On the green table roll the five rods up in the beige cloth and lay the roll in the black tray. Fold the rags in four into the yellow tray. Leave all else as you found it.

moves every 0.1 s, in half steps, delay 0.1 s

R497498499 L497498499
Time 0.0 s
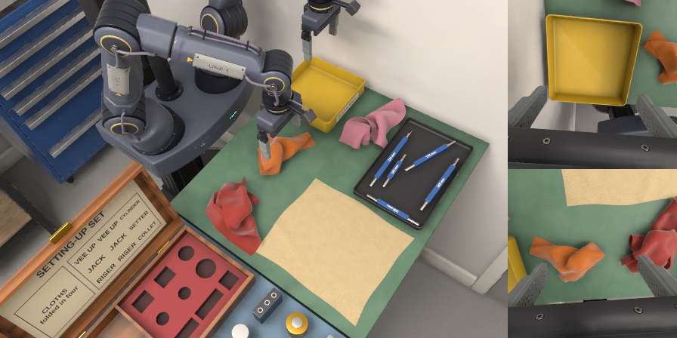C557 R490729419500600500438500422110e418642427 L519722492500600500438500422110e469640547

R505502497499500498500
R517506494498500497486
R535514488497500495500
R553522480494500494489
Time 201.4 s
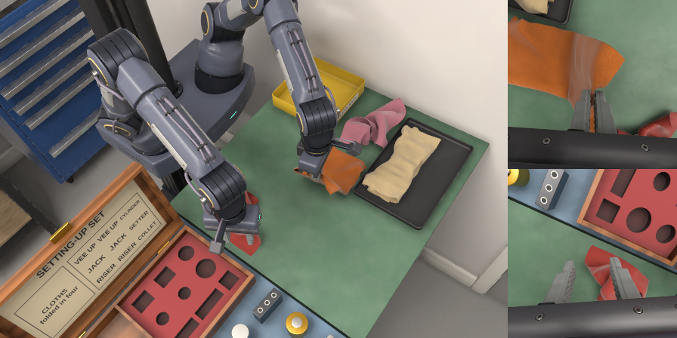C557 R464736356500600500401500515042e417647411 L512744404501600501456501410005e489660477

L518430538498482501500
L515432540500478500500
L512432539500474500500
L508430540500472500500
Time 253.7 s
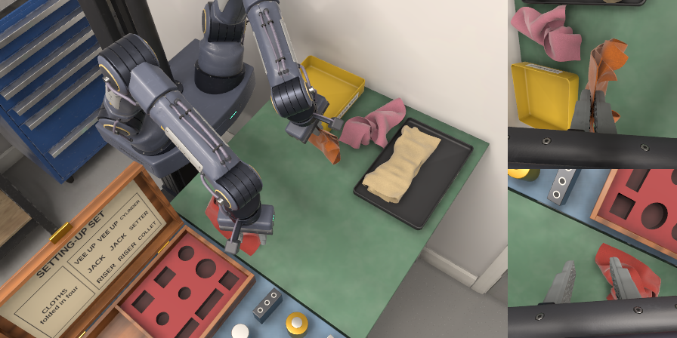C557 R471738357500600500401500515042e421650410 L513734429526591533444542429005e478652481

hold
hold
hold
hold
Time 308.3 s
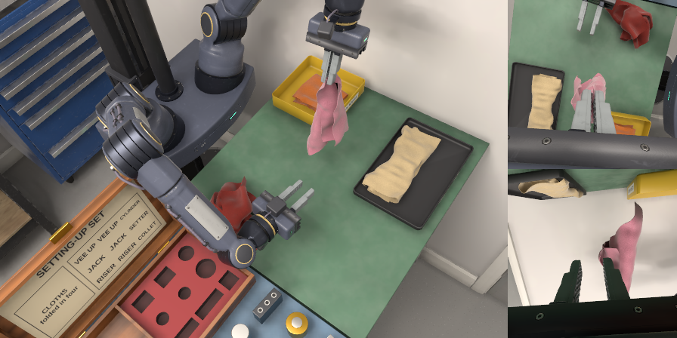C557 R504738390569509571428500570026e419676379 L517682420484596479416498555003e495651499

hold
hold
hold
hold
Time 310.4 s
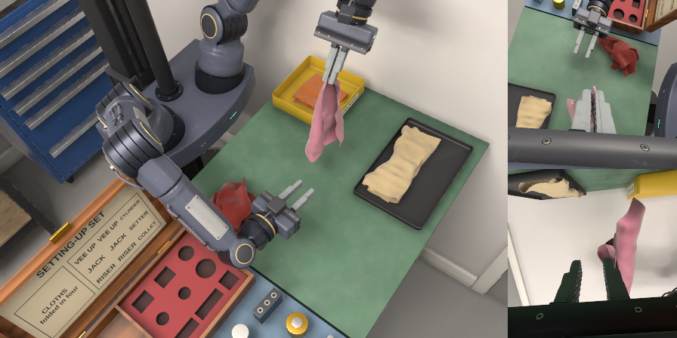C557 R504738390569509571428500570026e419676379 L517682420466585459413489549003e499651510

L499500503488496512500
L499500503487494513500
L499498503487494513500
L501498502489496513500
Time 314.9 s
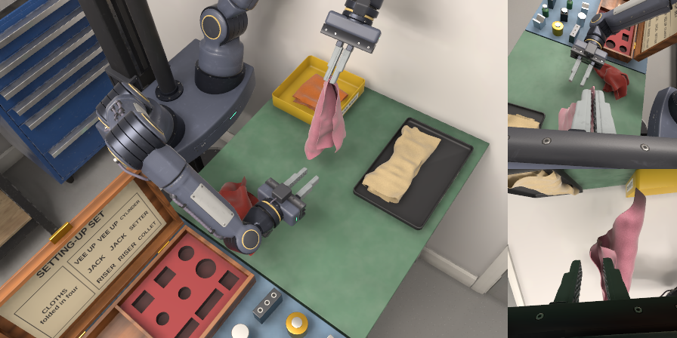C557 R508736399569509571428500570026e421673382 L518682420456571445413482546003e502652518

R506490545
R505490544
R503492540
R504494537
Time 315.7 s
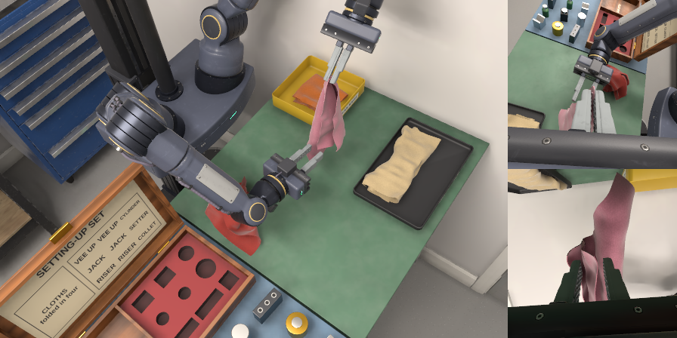C557 R511734413570509571428500570026e422668387 L518682420456571445413482546003e502652518

R514498520
R512498516
R511498514
R509500511
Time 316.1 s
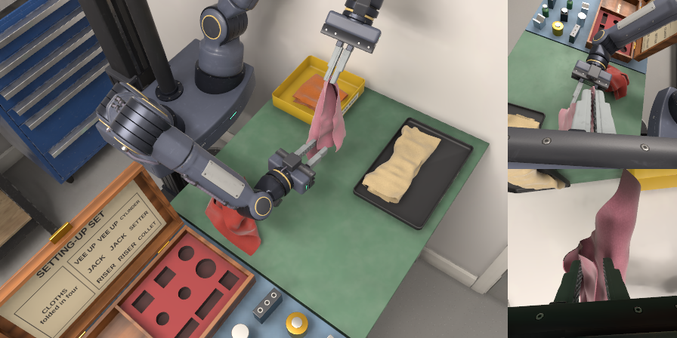C557 R514734417569509571428500570026e424669387 L518682420456571445413482546003e502652518

R505498509
R501498506
hold
hold
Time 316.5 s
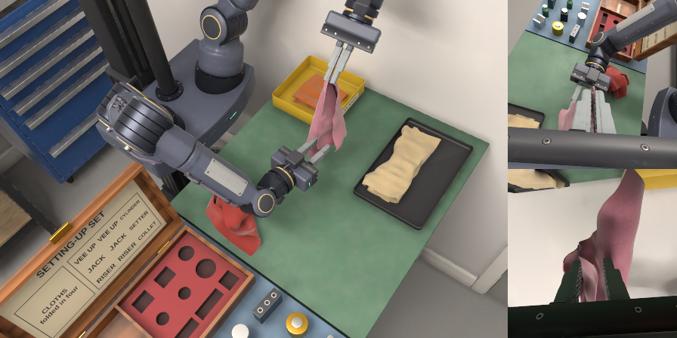C557 R515734418569509571428500570026e425669388 L518682420456571445413482546003e502652518

hold
hold
hold
R497500499
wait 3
R498498501500500500495
hold
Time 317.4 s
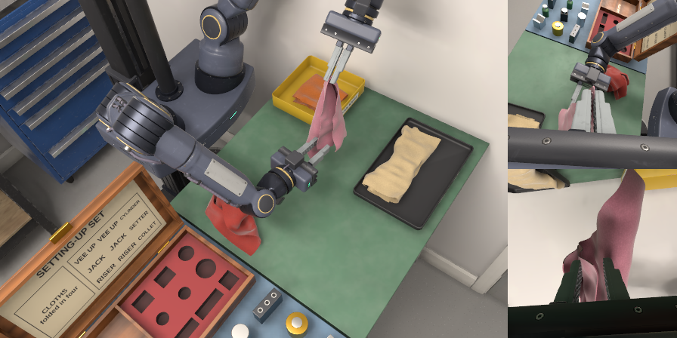C557 R515734418569509571428500570026e425669388 L518682420456571445413482546003e502652518

hold
R499498503
R499498503500500500495
hold
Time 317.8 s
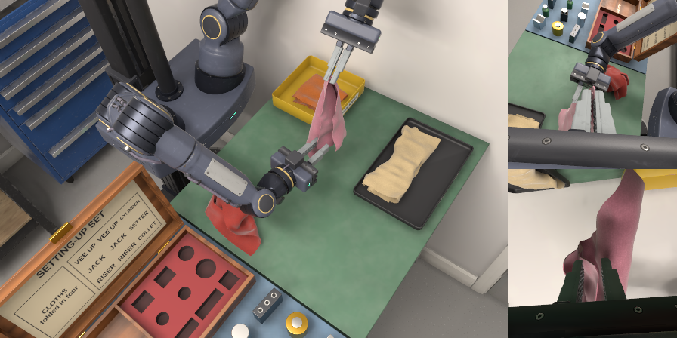C557 R515734418569509571428500570016e425669388 L518682420456571445413482546003e502652518

R499498503500502500495
hold
R499498503
hold
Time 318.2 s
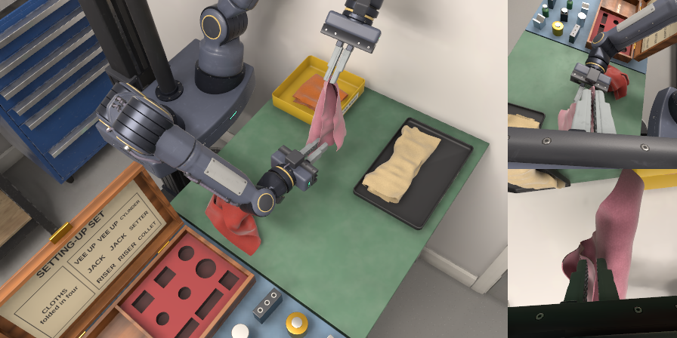C557 R516734418570509571429500570011e425669388 L518682420456571445413482546003e502652518

hold
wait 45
R498498501500500500496
hold
R499500503
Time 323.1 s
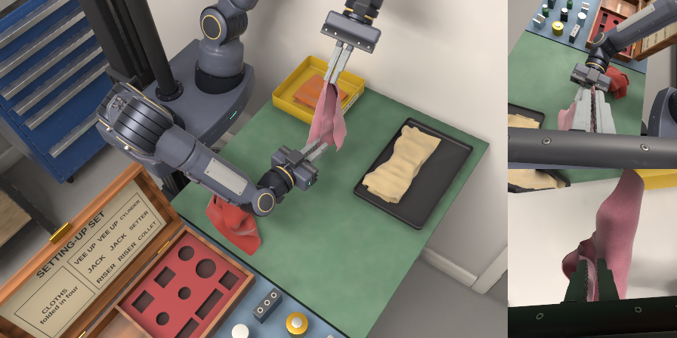C557 R516734418570509571429500570011e425669388 L518682420456571445413482546003e502652518

hold
R499498503499498498504
R498498501499498498495
R498498501500500500500
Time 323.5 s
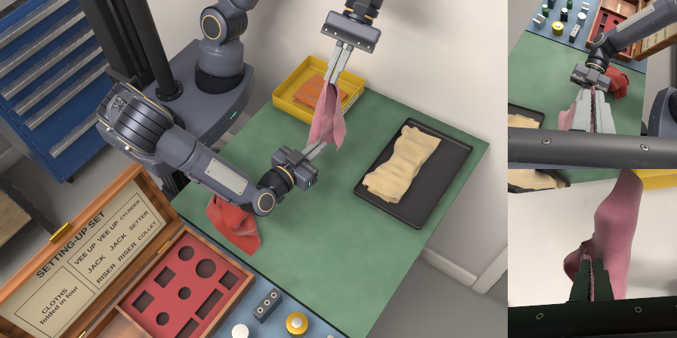C557 R516734419570509571429500570004e425669388 L518682420456571445413482546003e502652518

hold
R499498503
hold
hold
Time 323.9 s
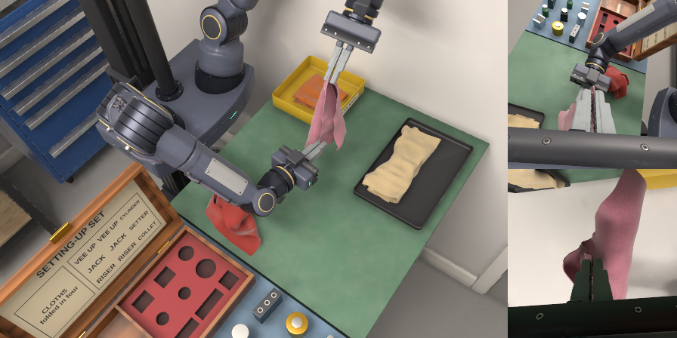C557 R516734419570509571429500570002e425669388 L518682420456571445413482546003e502652518

hold
hold
hold
R494498494497500502500 L499502503503496501500
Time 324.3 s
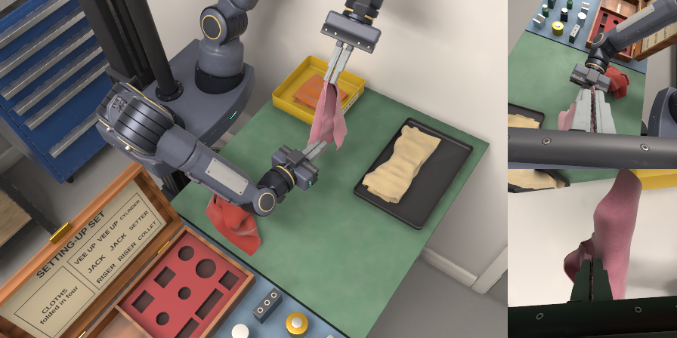C557 R516734419570509571429500570002e425669388 L518682420456571445413482546003e502652518

R490498487493500504500 L502504503505492501500
R485498479487498510500 L505508504510484501500
R481498472483498515500 L509512506513478499500
R477496465482498516500 L511514507518474499500
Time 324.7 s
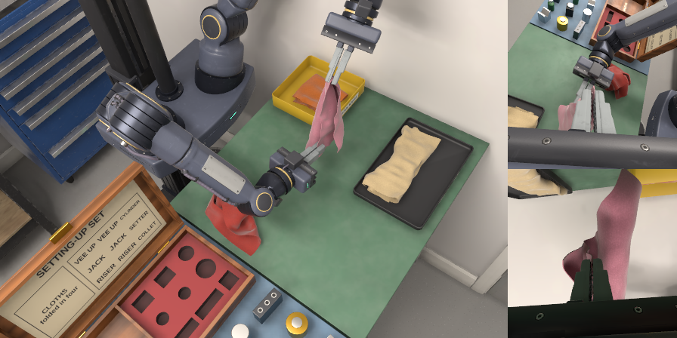C557 R514734415568519571428501569002e423665390 L519684420461574445409479535003e500651519

R474494464480498517500 L511516507521474499500
R475494466478498518500 L511516507519472500500
R478492467479498520500 L511516507518472499500
R478488467479498520500 L512516509518472499500
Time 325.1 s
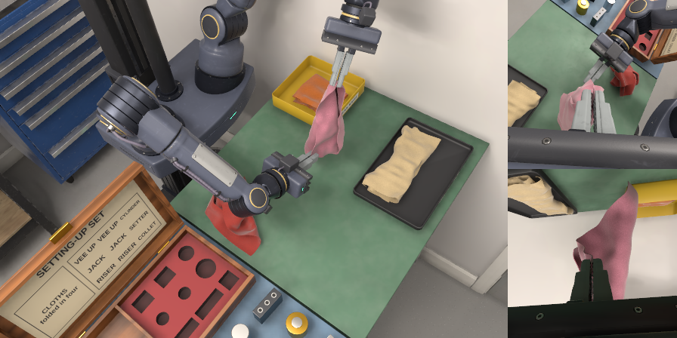C557 R509733408565535568427502568002e420660393 L522687421470580449404476517003e498649518

R479486469480498517500 L511516507521472499500
R480484467478498518500 L512516509521472499500
R481484472478498518500 L512516509519472500500
R483478473478498518500 L512516509518472499500
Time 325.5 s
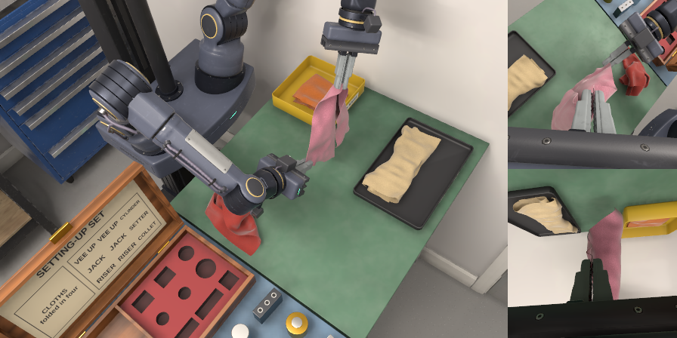C557 R505730401557554561426502567002e417654400 L525691423482588456403476492003e495648516

R483476475479498520500 L511516507518472499500
R486474476479498520500 L511516507521472499500
R487474478480498517500 L513516506519472500500
R490470480480498517500 L514516508519472500500
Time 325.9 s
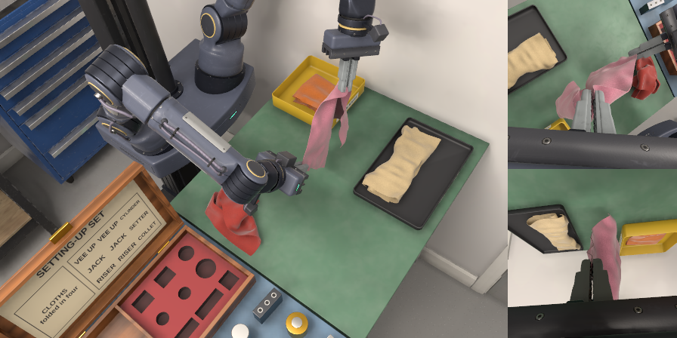C557 R502726396549568554425502566002e416651404 L527694424489593465406478472003e494647513

R491466482478498518500 L512518509519472500500
R493466485478496518500 L512516509520472498500
R494464487479496520500 L512516509520472498500
R494464487479498520500 L511516507519472500500
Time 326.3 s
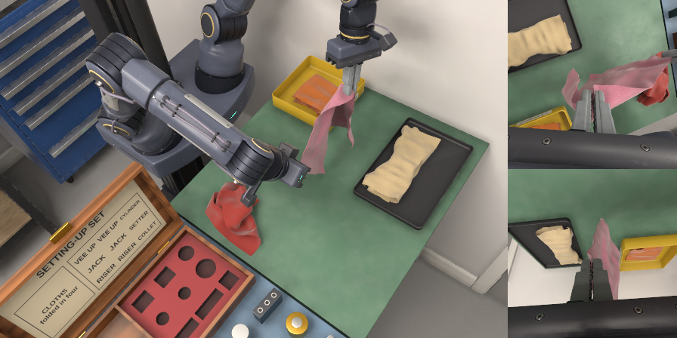C557 R501718392537582543423502564002e417648410 L531698426496597477415485449003e493648507

R496462489478498518500 L511516507519472500500
R498460492478498518500 L512516509521472499500
R501458495478498518500 L512516509520472498500
R502460496480498517500 L511516507518474499500
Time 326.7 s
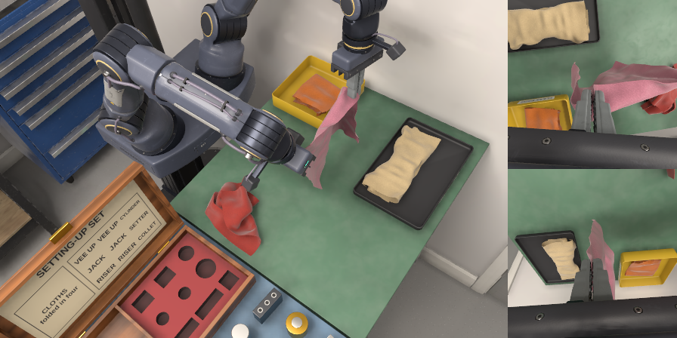C557 R500712390527591531423501563002e419647414 L533701427499599489425492434003e494650501

R502464496483498515500 L511514507516476500500
R501472497487498513500 L508510505512482500500
R500480500491498508500 L505508504509488499500
L502502503504494500500
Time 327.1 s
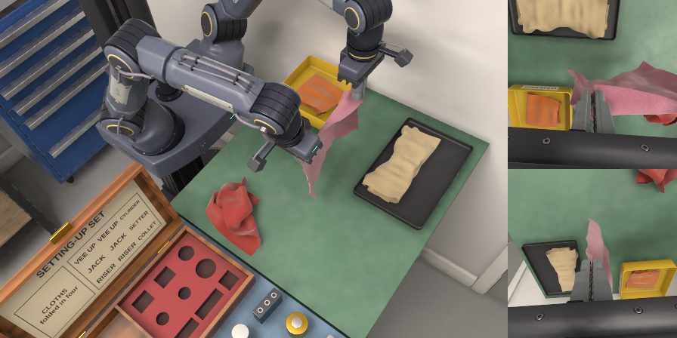C557 R501705389517596521422500562002e424648418 L536704428500600499437500422003e494653495

R498496501498500501500
hold
hold
hold
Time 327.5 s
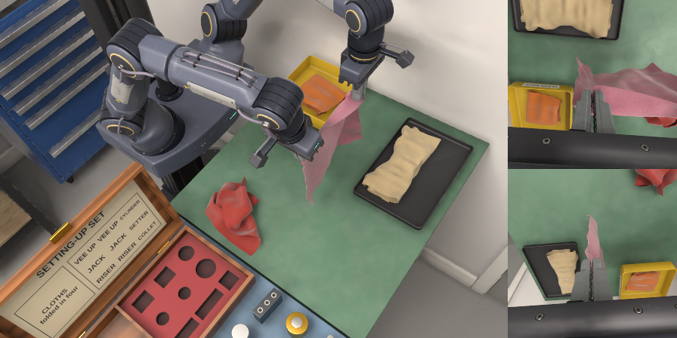C557 R501704389516597520422500562002e425648418 L536704428500600500438500422003e494653494

hold
hold
hold
hold
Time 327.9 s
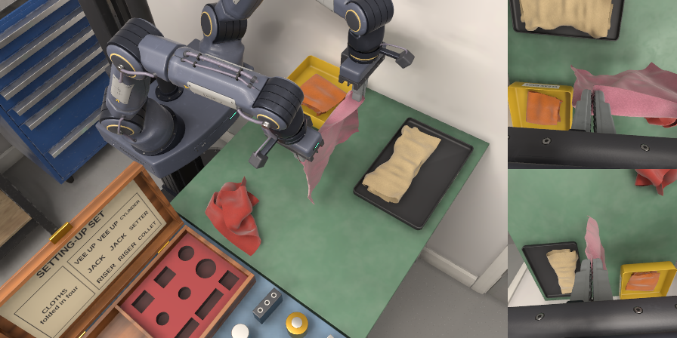C557 R501704389516597520422500562002e425648418 L536704428500600500437500422003e494653494

hold
hold
hold
hold
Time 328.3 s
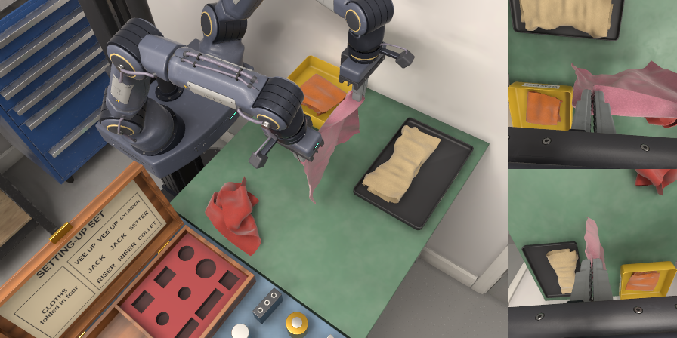C557 R501704389516597520422500562002e424648418 L536704428500600500437500422003e494653494

hold
hold
hold
hold
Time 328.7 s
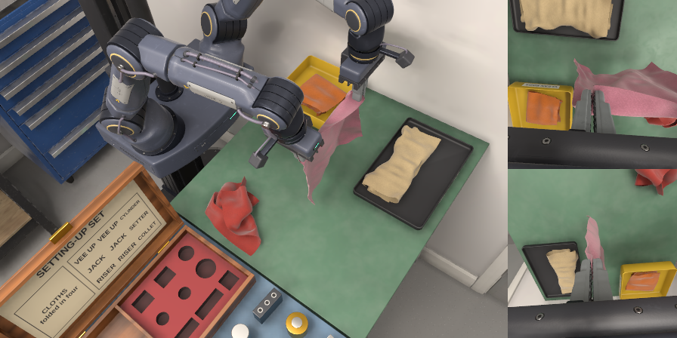C557 R501704389516597520422500562002e424648418 L536704428500600500437500422003e494653494

hold
hold
hold
hold
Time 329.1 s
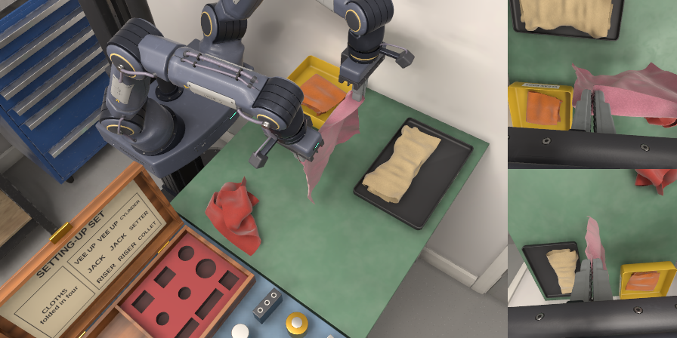C557 R501704389516597520422500562002e424648418 L536704428500600500437500422003e494653494

hold
hold
hold
hold
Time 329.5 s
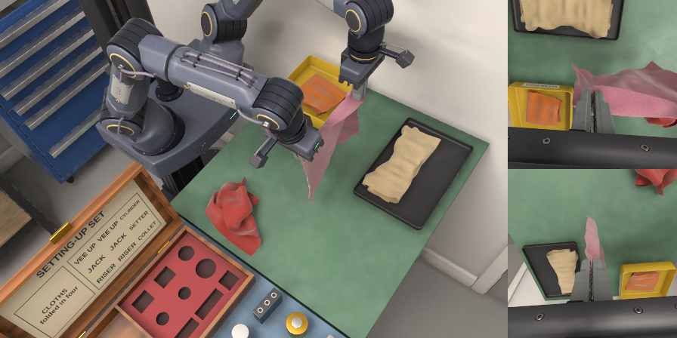C557 R501704389516597520422500562002e424648418 L536704428500600500437500422003e494653494

hold
hold
hold
hold
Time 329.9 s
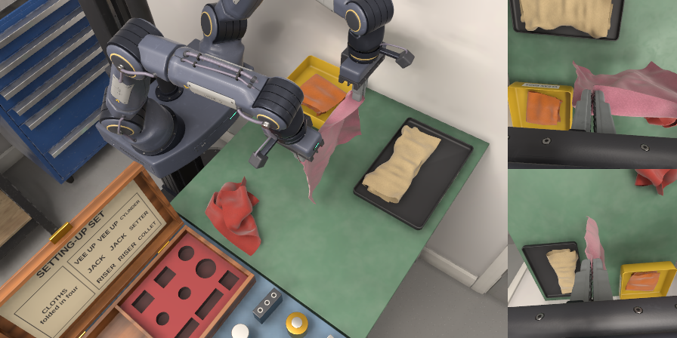C557 R501704389516597520422500562002e424648418 L536704428500600500437500422003e494653494

hold
hold
R502500496 L502502496
R507504489 L507506489
R515510479 L515510479
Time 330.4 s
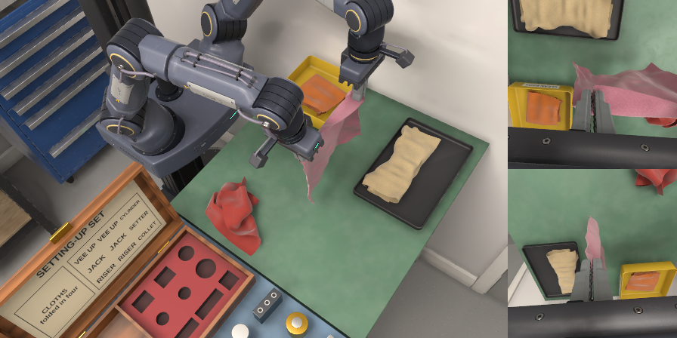C557 R501704388516597520422500562002e425648418 L536704427500600500437500422003e494653494

R520516471 L520514471
R524518467 L524518467
R524518467 L524520469
R516522476 L516522476
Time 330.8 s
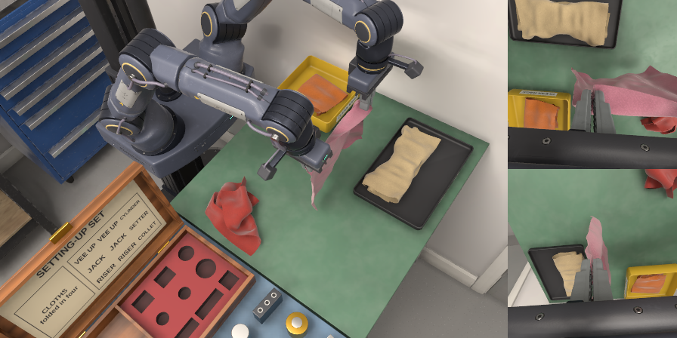C557 R506707383516597520422500562002e430653415 L540707422500600500437500422003e497659487

R504526491 L504526488
R487530506 L489530504
R475532517e486482515 L475532517
R467530527 L467530527
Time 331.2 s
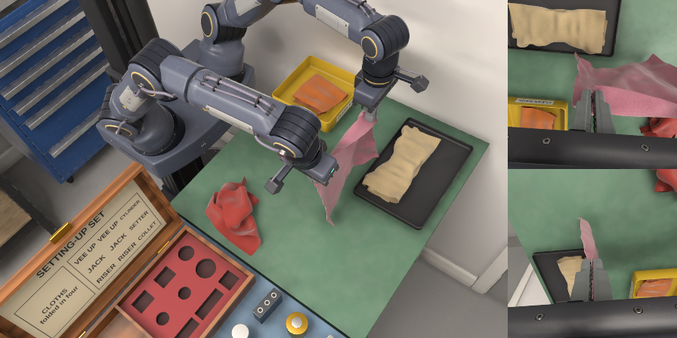C557 R507714380516597520422500562002e431654414 L541714419500600500438500422003e498660486

R464528529 L464528529e495472543
R463526527 L464528529
R464528526 L465528528
R467532527 L465530528
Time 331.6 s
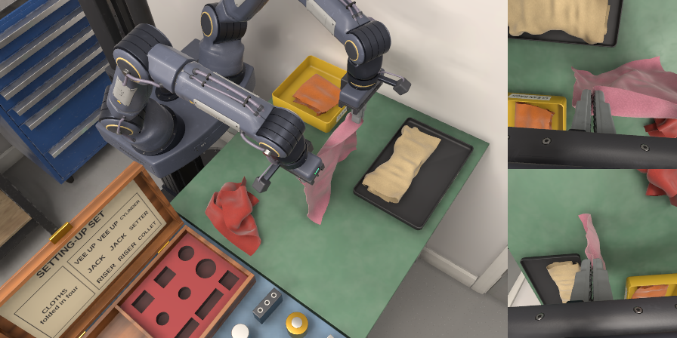C557 R501719385516597520422501562002e427649417 L535719424500600500438500422003e497655492

R469532526 L467532527
R468534524 L469534526
R468534524 L468534524
R467534527 L468534524
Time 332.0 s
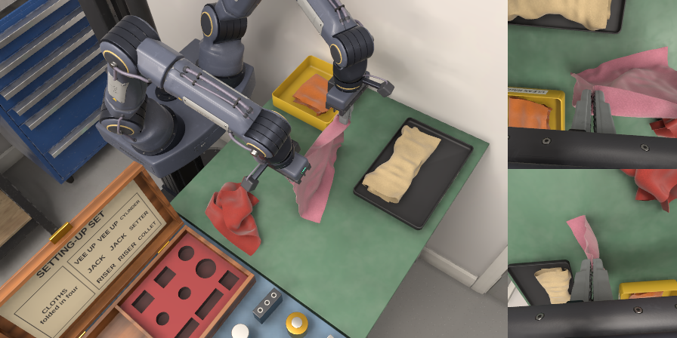C557 R494726390516597520422500562002e421646419 L529726429500600500437500422003e495652498

R469534526 L468534524
R468534524 L469534526
R468534524 L471534525
R469534526 L471534525
